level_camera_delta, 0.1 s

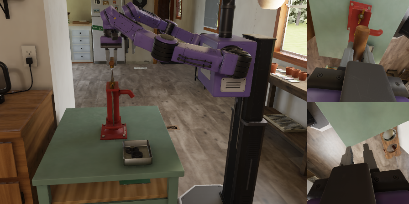R -122 235 1502, 0 100 0, -99 0 15, 26. L -191 256 1270, -1 100 0, 99 1 13, 23. Base. Camera 616, 1 33 94, 100 -2 0

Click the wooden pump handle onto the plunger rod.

R500500500500500500500 L500502500500500500490 B500500500
